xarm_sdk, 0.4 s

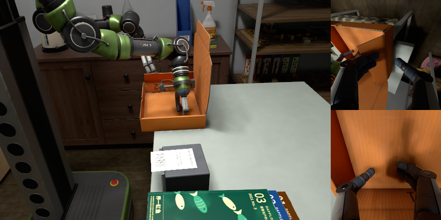R 528 -53 19, 3 0 -100, -14 99 0, 50, tips 0 -34 145, 12 33 146, -12 33 147. L 411 178 89, 35 -41 -84, 11 91 -40, 37, tips 0 29 145, 12 -23 145, -12 -28 146. Base. Camera 488 -889 526, -3 86 -51, 100 1 -4
right.set_servo_cartesian([528.0, -53.0, 19.5, 179.9, 1.5, -172.2])
right.set_gripper_position(334)
right.move_thumb(0.0, -33.8, 145.4)
right.move_index(11.5, 32.6, 146.2)
right.move_middle(-11.5, 33.3, 146.6)
left.set_servo_cartesian([410.6, 177.8, 88.7, -154.9, 21.4, -177.4])
left.set_gripper_position(251)
left.move_thumb(0.0, 28.8, 145.5)
left.move_index(11.5, -22.7, 145.3)
left.move_middle(-11.5, -28.4, 146.3)
base.move(0.0, 0.0, 0.0)

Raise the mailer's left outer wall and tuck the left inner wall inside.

right.set_servo_cartesian([526.0, -53.5, 4.9, 179.9, 1.7, -172.2])
right.set_gripper_position(375)
right.move_thumb(0.0, -33.1, 145.8)
right.move_index(11.5, 46.6, 149.2)
right.move_middle(-11.5, 32.1, 146.6)
left.set_servo_cartesian([411.6, 143.7, 56.1, -170.7, 17.1, -177.0])
left.set_gripper_position(287)
left.move_thumb(0.0, 29.0, 145.5)
left.move_index(11.5, -33.6, 147.9)
left.move_middle(-11.5, -28.4, 147.2)
base.move(0.0, -0.1, 0.0)
